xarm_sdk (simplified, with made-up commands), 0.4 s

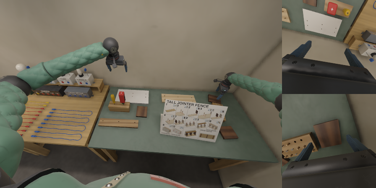R 895 -704 86, 0 0 -100, 95 -32 0, 109. L 801 216 394, 26 0 -97, 0 100 0, 110. Base. Camera 145 1 858, 67 5 -74, 7 -100 0
right.set_servo_cartesian([894.7, -704.1, 85.7, 180.0, -0.1, 71.6])
right.set_gripper_position(846)
left.set_servo_cartesian([801.4, 215.9, 394.2, 179.9, 14.8, 180.0])
left.set_gripper_position(850)
base.move(0.0, 0.0, 0.0)

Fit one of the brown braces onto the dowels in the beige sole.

right.set_servo_cartesian([895.0, -704.5, 77.1, 179.9, 0.1, 71.6])
left.set_servo_cartesian([801.8, 217.0, 393.6, 179.9, 14.8, 180.0])
base.move(0.0, -0.1, -0.1)
